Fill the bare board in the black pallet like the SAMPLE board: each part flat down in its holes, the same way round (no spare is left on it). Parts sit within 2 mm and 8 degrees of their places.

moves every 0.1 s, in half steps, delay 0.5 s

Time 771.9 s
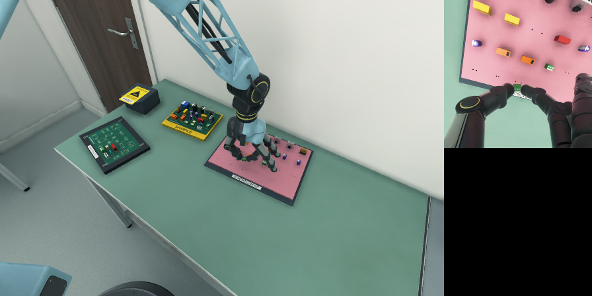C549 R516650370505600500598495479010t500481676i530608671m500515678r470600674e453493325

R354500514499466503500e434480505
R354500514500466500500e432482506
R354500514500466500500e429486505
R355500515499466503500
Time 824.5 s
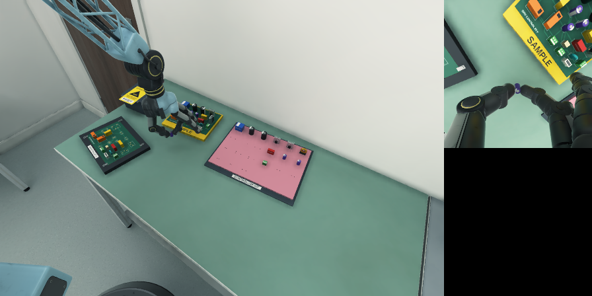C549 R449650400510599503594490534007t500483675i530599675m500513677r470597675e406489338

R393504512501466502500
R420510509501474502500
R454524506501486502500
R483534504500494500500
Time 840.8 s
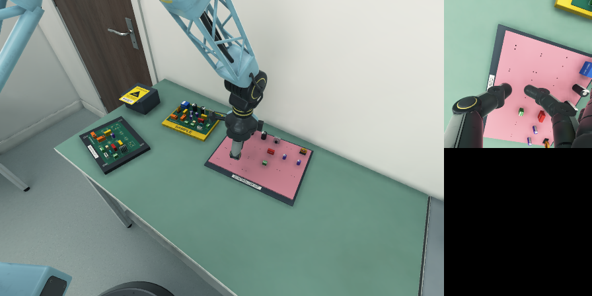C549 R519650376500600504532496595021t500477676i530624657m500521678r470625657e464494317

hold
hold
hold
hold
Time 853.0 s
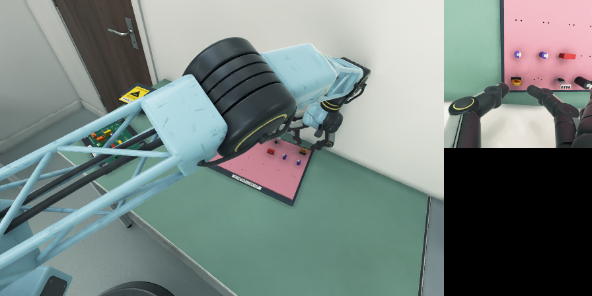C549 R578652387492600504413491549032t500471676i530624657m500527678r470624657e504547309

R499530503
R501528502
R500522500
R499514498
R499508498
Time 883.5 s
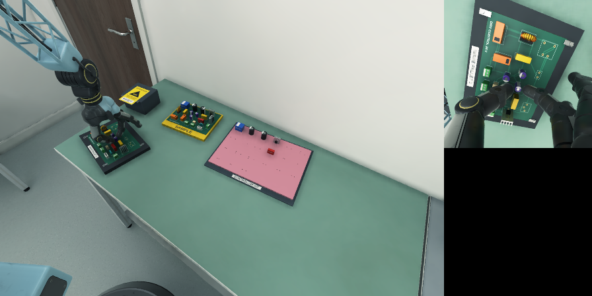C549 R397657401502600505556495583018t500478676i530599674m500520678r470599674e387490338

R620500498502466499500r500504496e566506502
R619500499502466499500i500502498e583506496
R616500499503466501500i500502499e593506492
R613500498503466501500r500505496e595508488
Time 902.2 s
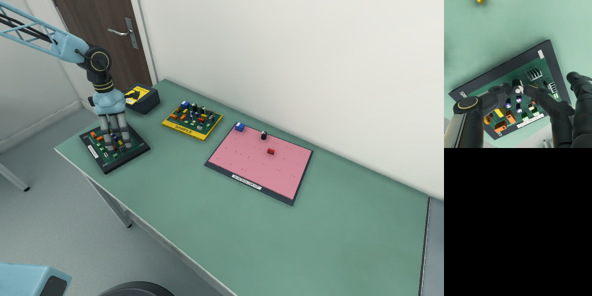C549 R404654406503599490520490403017t500478675i530594676m500519678r470595676e351509342

R500506500
R500504500
R500502500
hold
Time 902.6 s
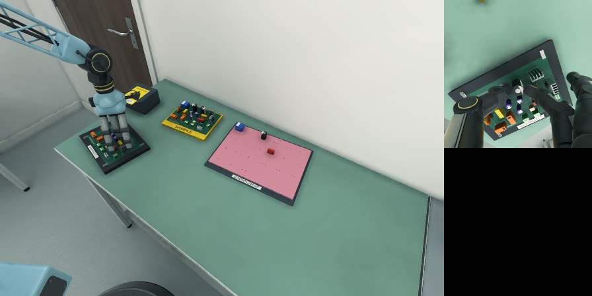C549 R404656406502600491521490403017t500478675i530594676m500519678r470595676e352509343

hold
Rt500505499m500492498
Rt500501500m500498500
Rt500499500m500501500
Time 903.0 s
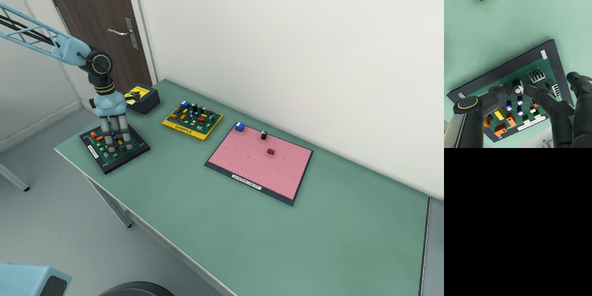C549 R404657406502600491521490403017t500478675i530594676m500519678r470595676e352510343

hold
Rt500499499m500501499
R500498500t500499500
R500488500t500496500m500503500
R503476501t500492500i500513494m500508500r500512493
R510458501500498500500t500492500i500517491m500508500r500517491
R523448502500494500500i500517490m500506500r500519489
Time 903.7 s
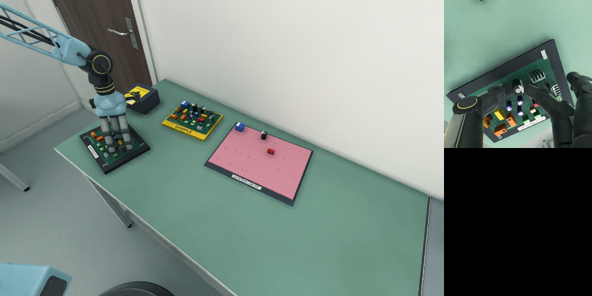C549 R404657406502600491521490403021t500477676i530594676m500521678r470595676e352510343

R557460506499488498500i500516489r500515489
R593482511497480499500i500514489r500511490e549502523
R623496518497474499500i500510492r500509492
R638500518497472499500r500510491
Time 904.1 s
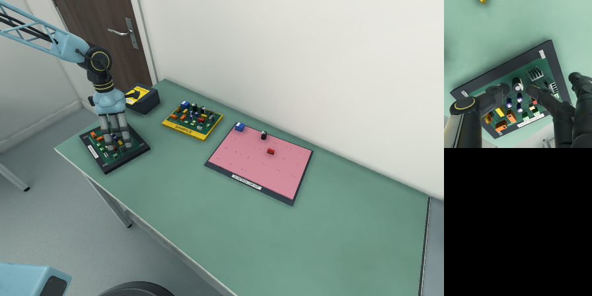C549 R405653406502600491521490403030t500472676i530601673m500525678r470601673e352509342

R644500516497472499500i500503498
R645502518500470500500r500505496
R643500519500470500500r500505496
R644498516499470498500r500503497
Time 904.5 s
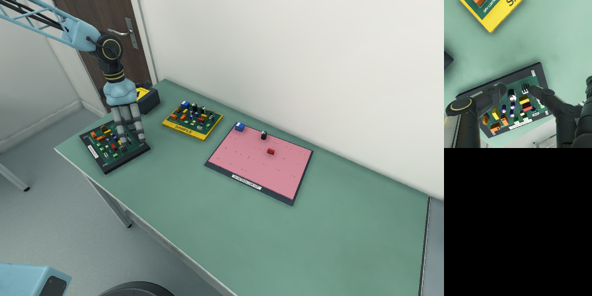C549 R420646408504599490532489406038t500468676i530620660m500529678r470617664e358505343

R642500517501470497500r500501499
R642500517501472497500r500501499
R644500516501472497500e595538517
R642502517501470497500
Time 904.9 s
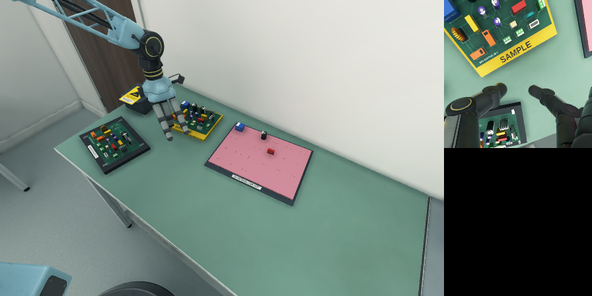C549 R451646412506599490553488416038t500468676i530625657m500529678r470623659e379509352

R640504517501470497500
R631506515501474497500
R601520513502480499500
R569530510502486499500
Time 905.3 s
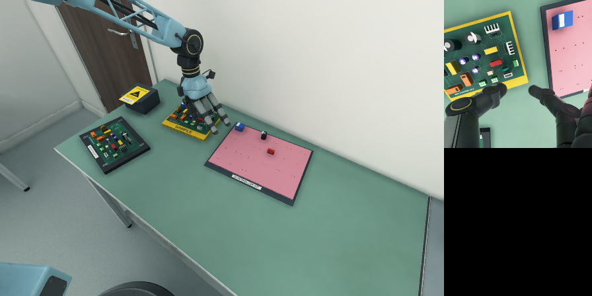C549 R483646416510599490570486430038t500468676i530625657m500529678r470623659e401515357

R535526506501492497500
R509518503
hold
hold
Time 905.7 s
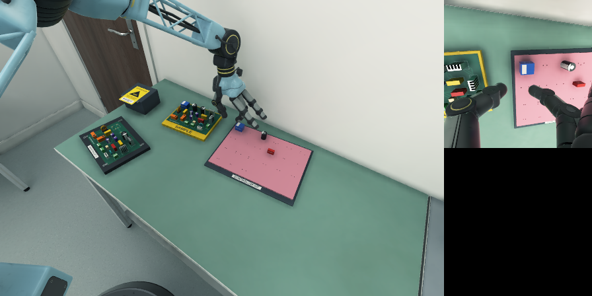C549 R513648419512599491583485447038t500468676i530625657m500530678r470623659e423525359

hold
R497510499
R497520499
R497524499
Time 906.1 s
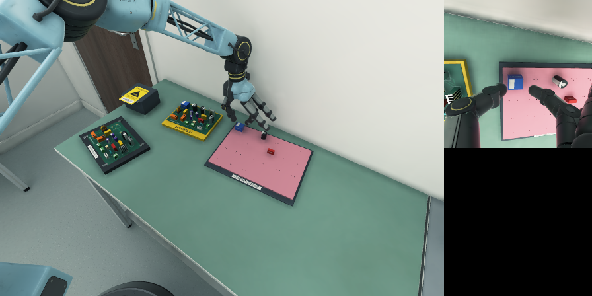C549 R519653420513599492586484452038t500468676i530625657m500530678r470623659e431532360

R500522500
R500516500
R500510500
hold
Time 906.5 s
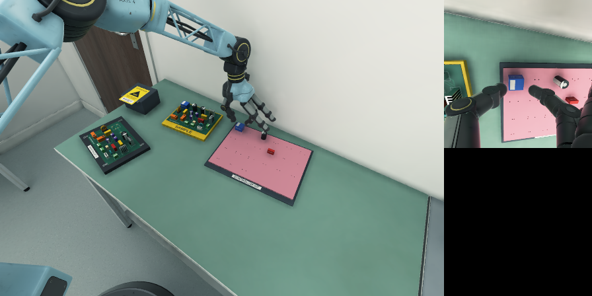C549 R519654420514599492586484451038t500468676i530625657m500530678r470623659e431532360

hold
hold
Rt500503500m500497500r500502498
Rt500505500m500495500
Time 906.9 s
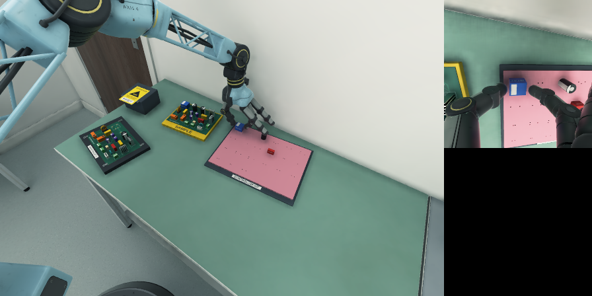C549 R519658420514599492586484451038t500468676i530625657m500530678r470623659e431535361

hold
Rt500504500m500496500
Rt500504500m500495500
Rt500501499m500497499r500502498
Rt500504499i500498502m500493498r500500499
Rt500507498i500493506m500489496r500496504
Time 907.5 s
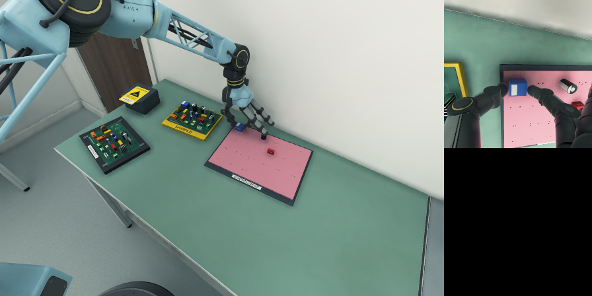C549 R519659420514599492586484451032t500471676i530625657m500527678r470622659e431535361

R500496500i500491507r500493506
R500492500t500508498i500492507m500488497r500493506
R500484500i500492506r500493505
R497472499i500492505r500494504
R490446499i500492505m500488496
R478426500i500492505
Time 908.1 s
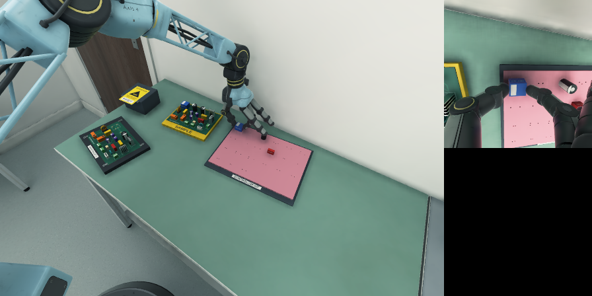C549 R519659420514599492586484451028t500473676i530622659m500524678r470619662e431535361

R445434500500504500500i500492505r500502498
R408456502500506500500i500492504
R377478506500508500500e405456497
R362492504498510501500i500496502e396466498
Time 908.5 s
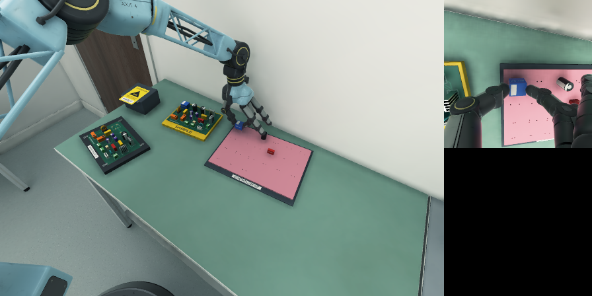C549 R519655420514599492586484451027t500473676i530611668m500524678r470608670e431533360

R355498504498510501500i500496502e397472495
R354500502498510501500
R355500504498512501500
R355500504498512501500
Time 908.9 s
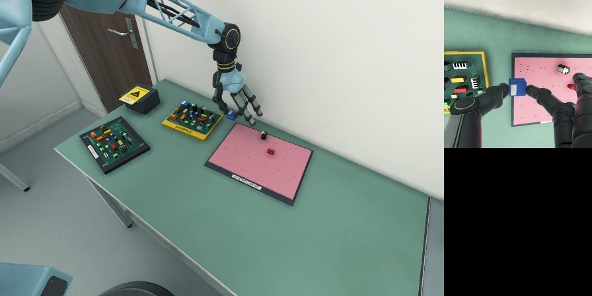C549 R507642420514599493585484449027t500473676i530601674m500524678r470603674e420521358

R355500504498510501500
R356500503498510501500
R356500503498510501500
R356500503498510501500
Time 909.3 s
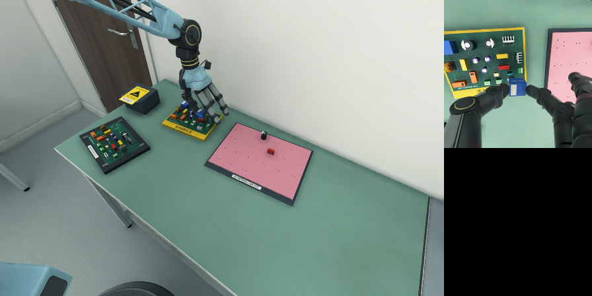C549 R480641421513599492581485443027t500473676i530597676m500524678r470602674e398513356

R356500503498510501500
R357504504498510501500e414508475
R361520502500510500500
R368538502500510500500
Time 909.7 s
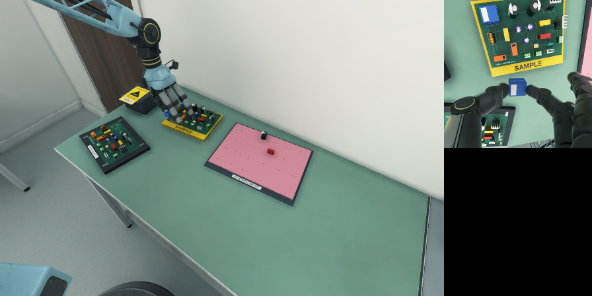C549 R444641422512599491575485436027t500473676i530596676m500524678r470602674e377509351

R398552502
R433558503499504503500
R465544501
R488522500
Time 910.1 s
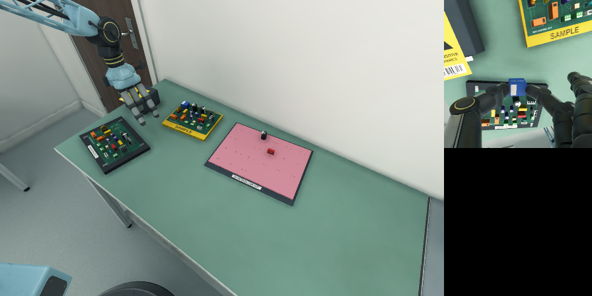C549 R413642422511599489570484430027t500473676i530596676m500524678r470602674e358509346

R499508498500500500500
hold
hold
hold
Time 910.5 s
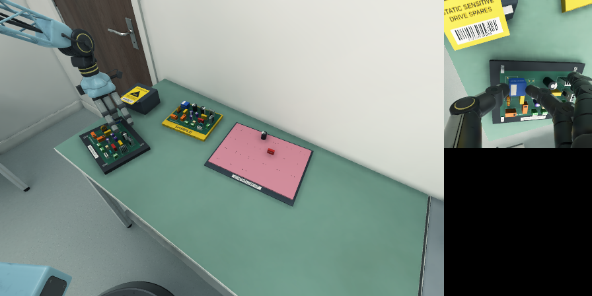C549 R390652423511599488566484426027t500473676i530596676m500524678r470602674e346516344

hold
hold
hold
R502500499
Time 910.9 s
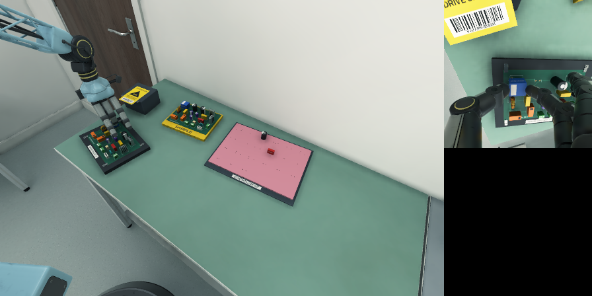C549 R388655423511599488565484426027t500473676i530595676m500524678r470602674e345518345

R503502498
R502504499
R500506500
R500506500
R500506500
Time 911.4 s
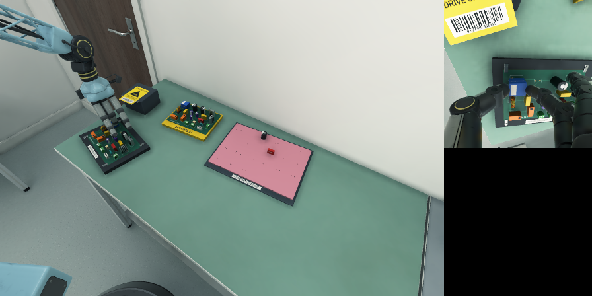C549 R388655423510599488566484426027t500473676i530595676m500524678r470602674e345518345

R502504499
R500504500
hold
hold
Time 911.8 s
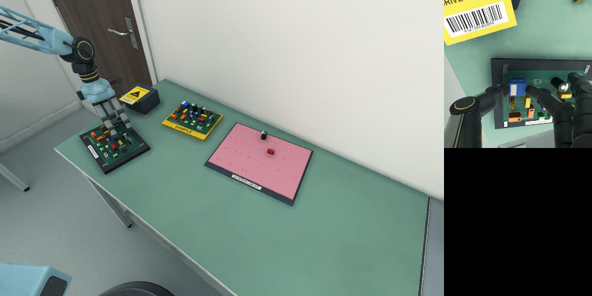C549 R388656423510599488566484426027t500473676i530595676m500524678r470602674e346518345

hold
Rt500504499m500494498r500503498
Rt500501500m500499500r500501500
Rt500499500m500501500
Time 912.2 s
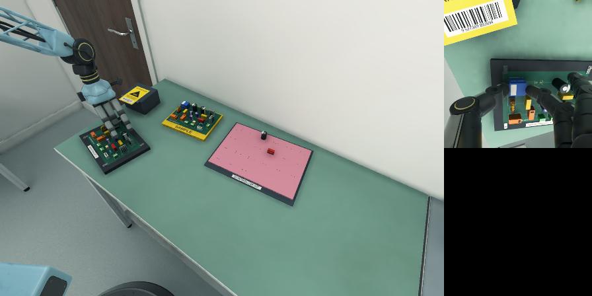C549 R388658423510599488566484426027t500473676i530595676m500524678r470602674e346519346

hold
Rt500499500m500501500
R502498499t500499500i500502499m500501500
R502490499t500495500i500507497m500506500r500505497
R502476499t500493500i500517490r500513491
R506456498498494501500t500495500i500517490r500515489
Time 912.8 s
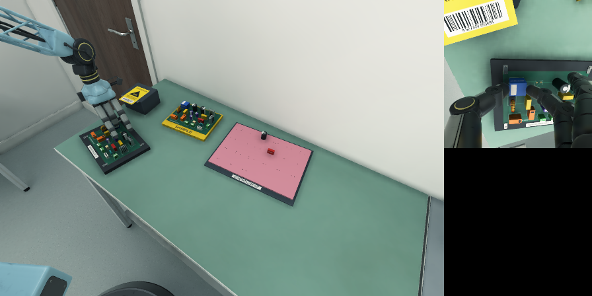C549 R388658423510599488566484426029t500473676i530595676m500525678r470601674e346519346

R516446499498486501500t500498500i500515490r500510493
R543458496500468500500i500513490r500511491
R568478491500446500500i500510492r500508493
R586492489501432502500i500507494
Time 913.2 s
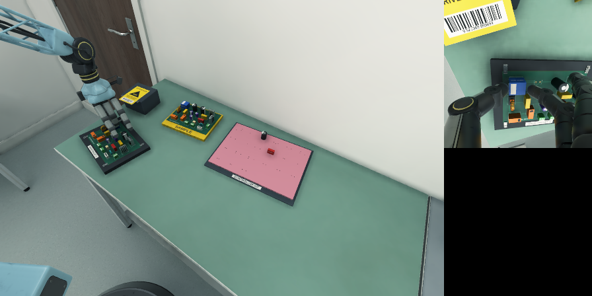C549 R389656423510599488566484426036t500469676i530600674m500529678r470605672e346519346

R595498488501428502500r500503497
R595498488500426500500
R595498488500424500500i500503497r500501499
R595498488501426502500
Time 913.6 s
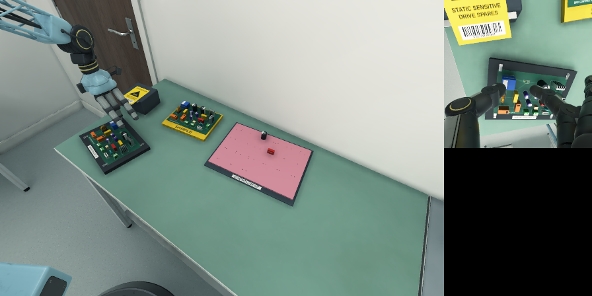C549 R395647422512599490578484440042t500466676i530619662m500532678r470620661e349511343

R591500489501432502500
R584500490501434502500
R579498489500436500500
R576498489500442500500
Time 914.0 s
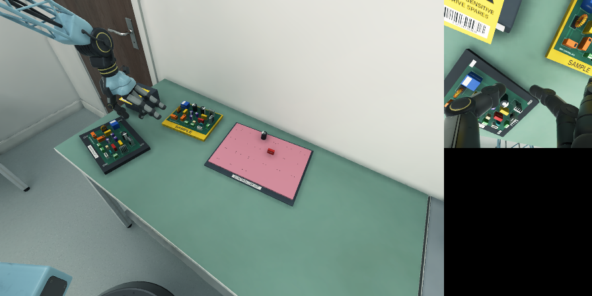C549 R415646420515599498598485491042t500466676i530622660m500532678r470624657e365502343

R573498491501444502500
R574500493501444502500
R576500491501444502500
R574498493500444500500
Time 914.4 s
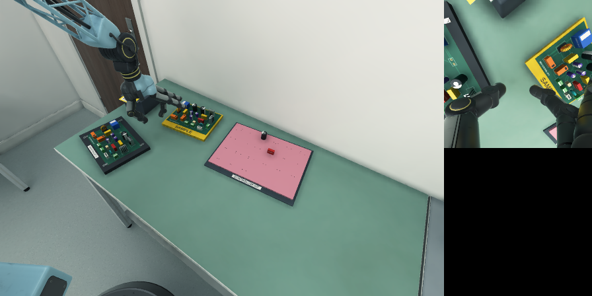C549 R435646418513599505589486543042t500466676i530622659m500532678r470624657e387495343

R573498491500444500500
R573500491499444503500
R576500491499444503500
R578500492500442500500
